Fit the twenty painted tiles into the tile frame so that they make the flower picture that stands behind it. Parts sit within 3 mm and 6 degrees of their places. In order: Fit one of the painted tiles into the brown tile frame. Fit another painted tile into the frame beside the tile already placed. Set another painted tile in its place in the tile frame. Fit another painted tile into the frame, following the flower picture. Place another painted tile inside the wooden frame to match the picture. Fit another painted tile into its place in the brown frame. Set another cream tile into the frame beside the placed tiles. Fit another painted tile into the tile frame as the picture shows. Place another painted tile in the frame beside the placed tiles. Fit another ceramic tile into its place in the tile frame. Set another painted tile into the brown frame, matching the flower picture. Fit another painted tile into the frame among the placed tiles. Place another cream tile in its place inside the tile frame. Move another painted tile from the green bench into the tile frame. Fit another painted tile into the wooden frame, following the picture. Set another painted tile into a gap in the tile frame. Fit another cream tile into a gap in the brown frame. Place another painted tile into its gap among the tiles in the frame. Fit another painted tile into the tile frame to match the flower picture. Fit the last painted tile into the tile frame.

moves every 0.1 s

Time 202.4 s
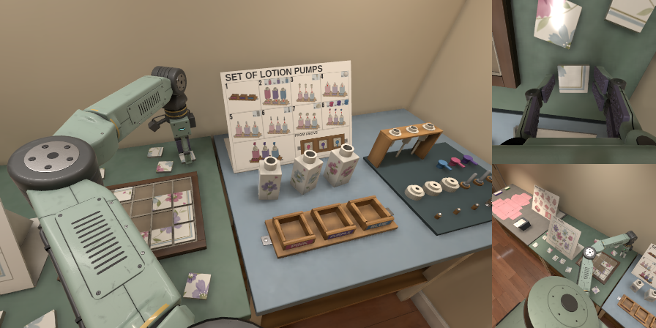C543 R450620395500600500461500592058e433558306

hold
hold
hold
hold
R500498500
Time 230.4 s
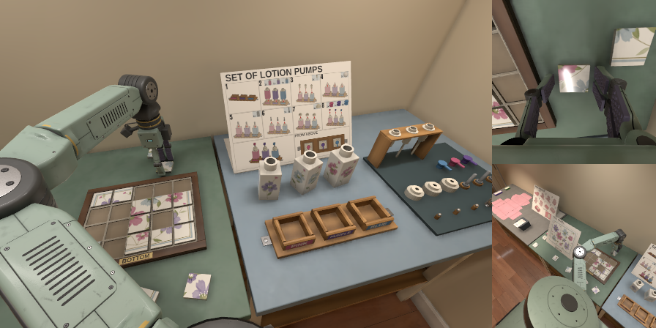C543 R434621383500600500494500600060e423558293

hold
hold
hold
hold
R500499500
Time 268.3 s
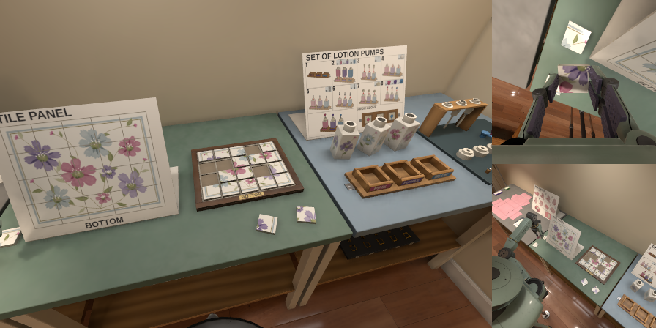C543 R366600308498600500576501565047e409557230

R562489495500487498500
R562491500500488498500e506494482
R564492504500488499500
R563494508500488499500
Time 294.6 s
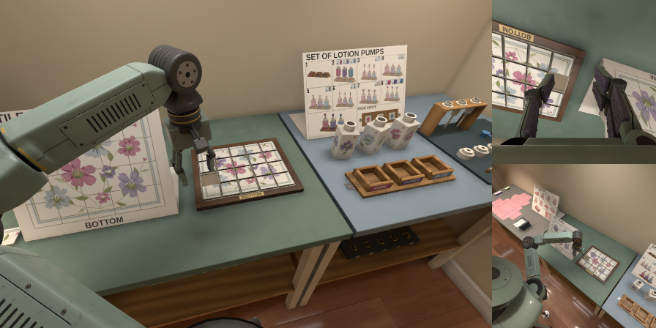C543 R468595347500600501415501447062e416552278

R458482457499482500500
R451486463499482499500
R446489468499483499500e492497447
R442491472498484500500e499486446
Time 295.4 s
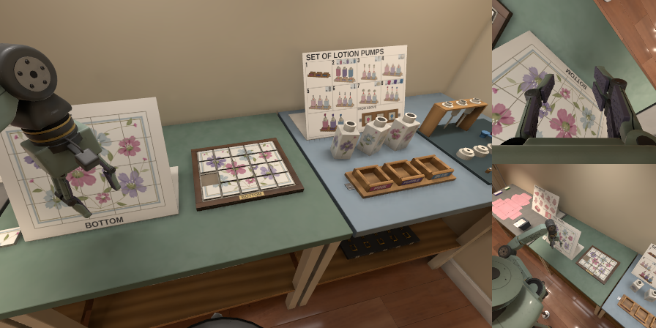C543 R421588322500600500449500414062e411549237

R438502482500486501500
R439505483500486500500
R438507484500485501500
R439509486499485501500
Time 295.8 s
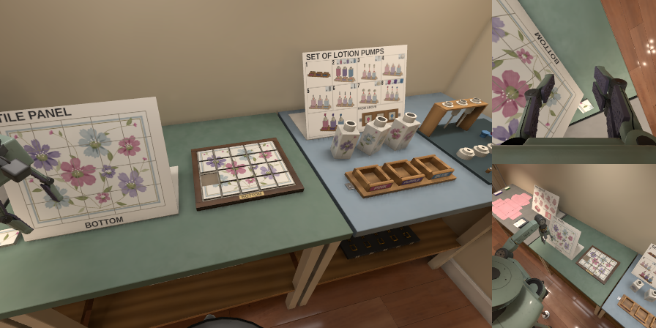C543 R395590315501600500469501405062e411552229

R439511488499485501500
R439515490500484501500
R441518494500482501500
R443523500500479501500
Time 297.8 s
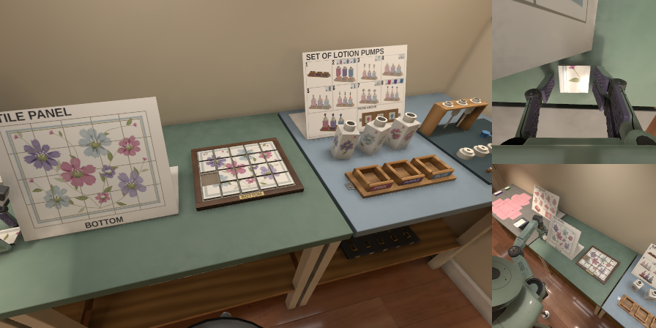C543 R355620320500600500526500404059e406567246

hold
hold
hold
hold
R500498500500500500496
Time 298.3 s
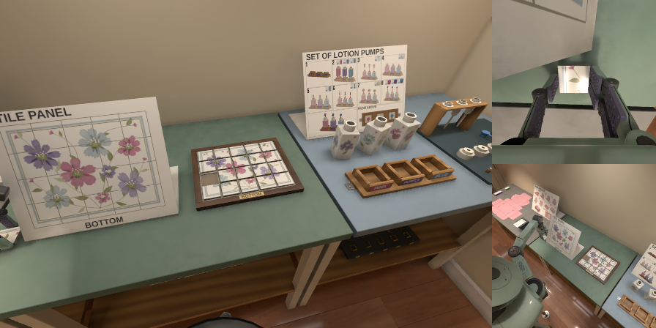C543 R355620320500600500526500404047e406567246

R501492498500499500500
R503484493500497500500
R509474483500492500500
R518469476500486500500
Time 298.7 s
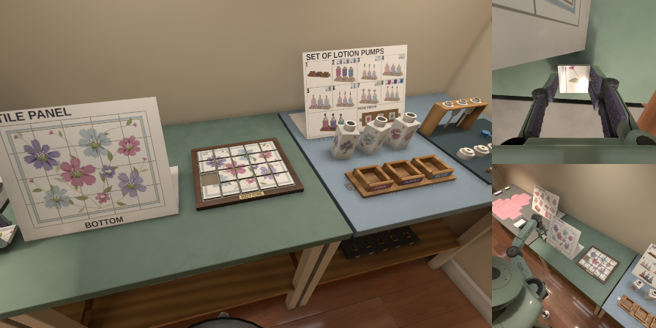C543 R357614317499600500532500405047e407564242

R533468479500481499500
R546472488500478499500
R554479500500479499500
R560483508500480499500
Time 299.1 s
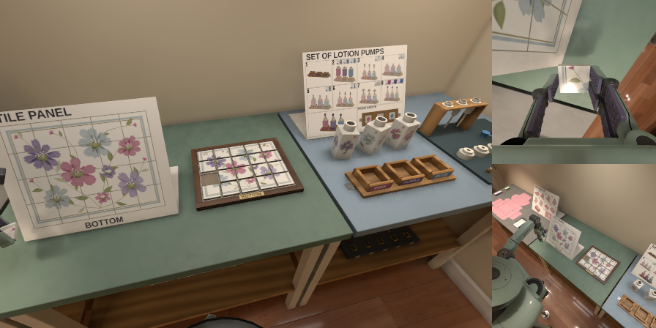C543 R374602311499600500558501419047e410557229

R562486512500482499500
R562489514500483499500
R560491515500484498500
R562492517500484498500
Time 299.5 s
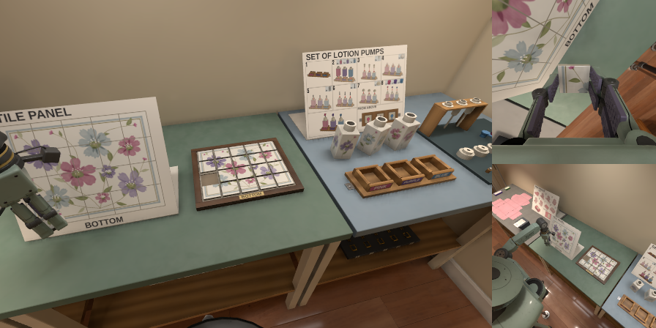C543 R400597317499600500577501436047e412550228

R563494517500485499500
R563496516500485499500
R563497517500485499500
R563497517500485499500e499495528
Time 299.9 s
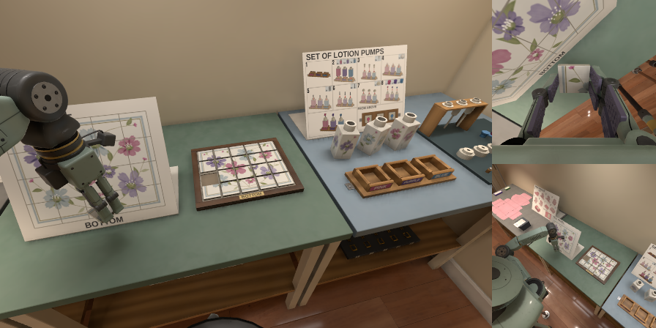C543 R427595324499600500589501455047e413543235

R562498518500484499500e496503534
R560501519500484499500e497505540
R559502522500483499500e501502545
R557504526500482499500e504503551
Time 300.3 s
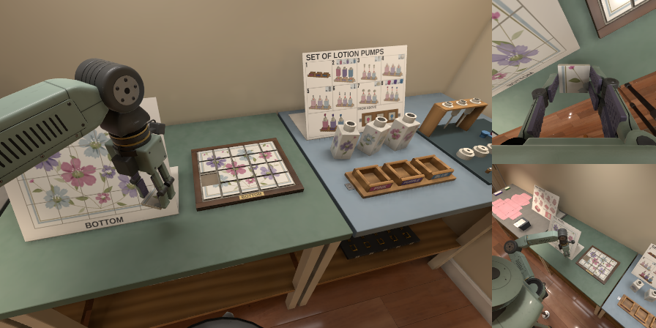C543 R453596332500600500597500477047e413544252

R551507532500481500500e509500554
R545511540501480500500e511508559
R532515548501481500500e514512557
R520520553501482499500e517511552
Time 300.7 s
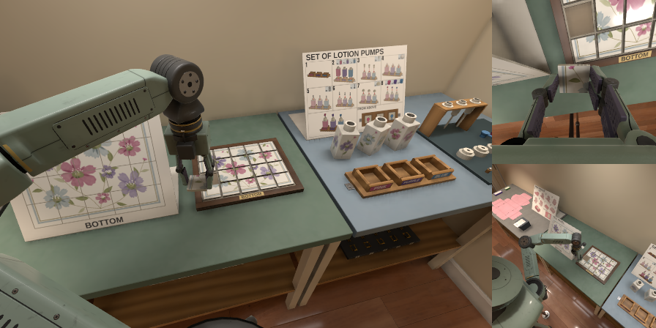C543 R471600348500600499600501505047e418546277

R507525550501485500500
R499528543501489500500
R496525528501494500500
R496521515501497500500
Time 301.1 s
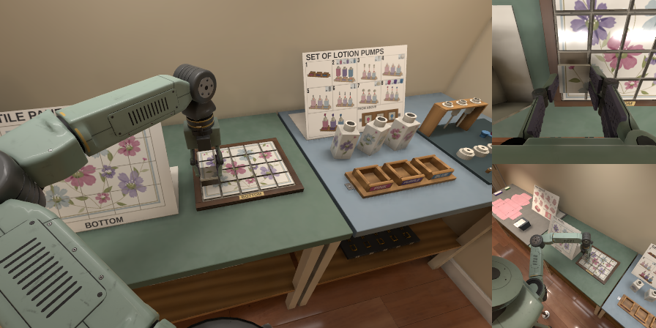C543 R473611366500600499598500522047e423551291

R497512505
hold
hold
hold
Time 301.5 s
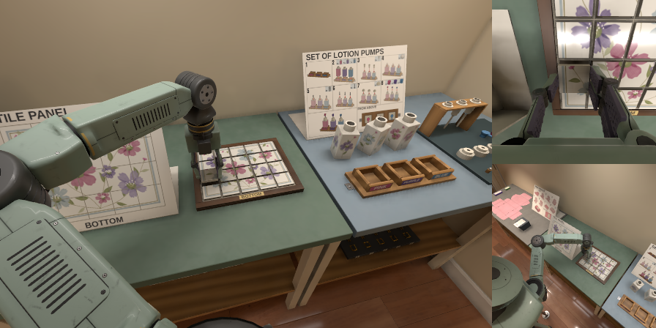C543 R473614367500600500597500523047e423553292

R499503501
R499506501
R500507501
R500505500
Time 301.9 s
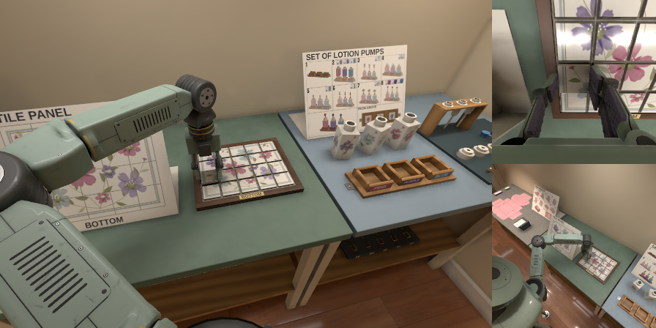C543 R472616367500600500597500523047e423553292

R500503500
R500502500500500500510
R500501500500500500507
hold
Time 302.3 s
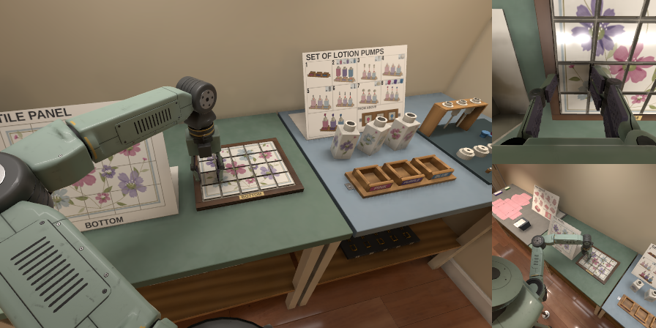C543 R472617367500600500597500523055e423554292

hold
R500498500500500500507
R501493500
R502485501500500500540
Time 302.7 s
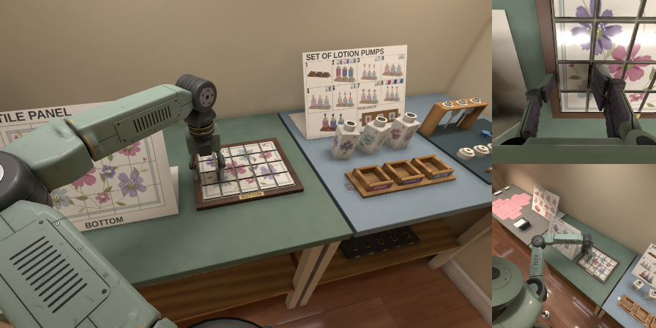C543 R473615367500600500597500523063e423553292

R505473503500500500540
R509463506500500500540
R517457510500500500540
R523456513500500500536
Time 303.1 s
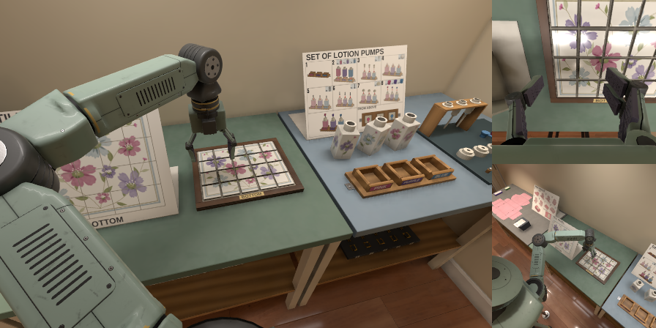C543 R478598371500600500597500523097e428547295

R528459516
R530462518
R531467519
R530472518
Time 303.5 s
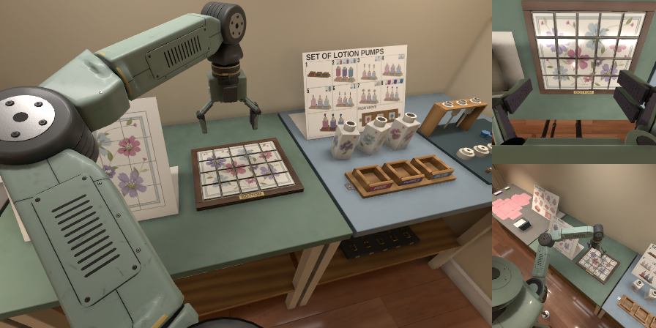C543 R491583378500600500597500523120e440539304

R524481514
R515490509
R507495504
hold
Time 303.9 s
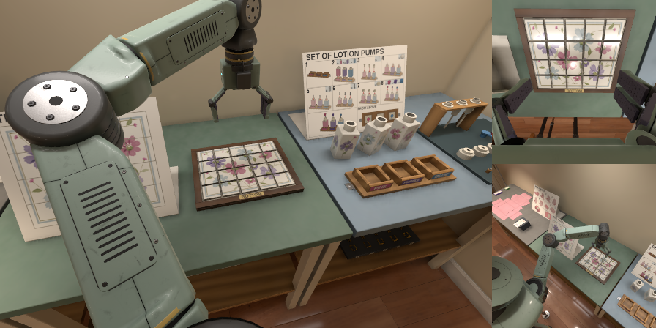C543 R497578381500600500597500523120e447537309

R500500500
hold
hold
hold
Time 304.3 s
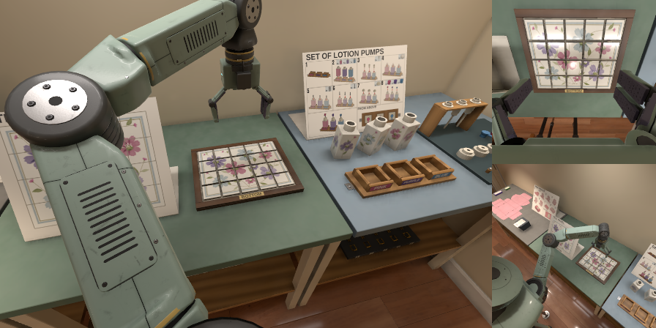C543 R497579382500600500597500523120e447537309

hold
hold
hold
hold
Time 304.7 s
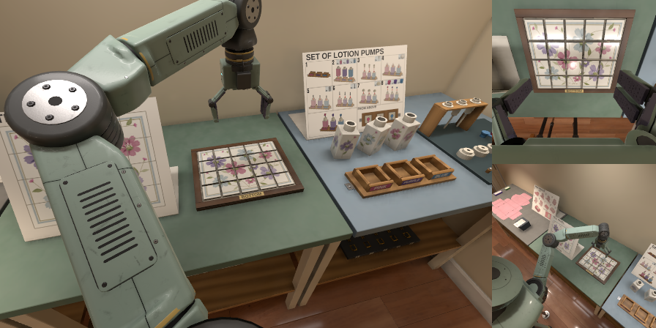C543 R497579382500600500597500523120e447537309

done
